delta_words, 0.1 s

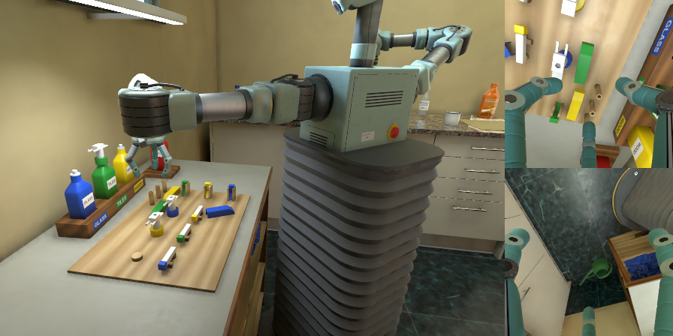R 492 182 1309, 0 100 0, -86 0 -51, 142, tips 0 -82 147, 71 41 147, -71 41 147. L -299 341 842, -1 100 0, -80 -1 -60, 71, tips 0 44 147, 37 -22 146, -38 -22 146. Base. Camera 494, 1 36 93, 100 -2 0

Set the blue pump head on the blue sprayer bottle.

R right 0 L right 43 down 38 near 11 ccw 11 tipright 1 open 1t500499500i500500500m500500500 B500500500
